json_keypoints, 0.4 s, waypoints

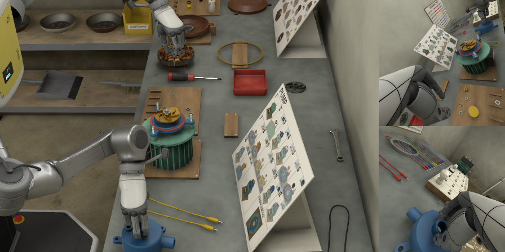R 556 -431 81, 0 0 -100, 8 -100 0, 24, tips 15 30 134, 26 70 136, 7 71 136, -11 47 60. L 584 231 225, 0 0 -100, -70 71 0, 10, tips 15 -32 134, 17 -69 136, 7 -47 80, -11 -43 71. Base. Camera 798 -1569 1246, -7 80 -59, 100 6 -4
{"right": {"points": [556.5, -430.3, 200.6, 554.4, -408.7, 80.5, 557.8, -452.9, 80.7], "thumb": [15.2, 29.9, 134.1], "index": [26.2, 69.8, 135.5], "middle": [7.3, 71.0, 135.5], "ring": [-10.8, 46.6, 60.3]}, "left": {"points": [583.5, 231.8, 344.7, 572.9, 242.2, 224.7, 594.2, 220.8, 224.8], "thumb": [15.5, -31.8, 134.1], "index": [16.5, -69.2, 135.5], "middle": [7.0, -47.3, 80.3], "ring": [-10.7, -43.4, 71.2]}, "base": [0.0, 0.0, 0.000]}

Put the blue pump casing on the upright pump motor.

{"right": {"points": [556.8, -422.0, 206.6, 554.2, -408.0, 86.5, 560.0, -436.7, 86.6], "thumb": [19.1, 68.6, 117.1], "index": [22.8, 50.1, 128.2], "middle": [6.1, 51.1, 126.3], "ring": [-10.8, 46.7, 60.3]}, "left": {"points": [583.0, 232.5, 344.8, 572.4, 242.9, 224.8, 593.8, 221.3, 224.9], "thumb": [15.1, -31.7, 134.1], "index": [16.4, -69.0, 135.5], "middle": [6.9, -47.1, 79.9], "ring": [-10.7, -43.4, 71.3]}}
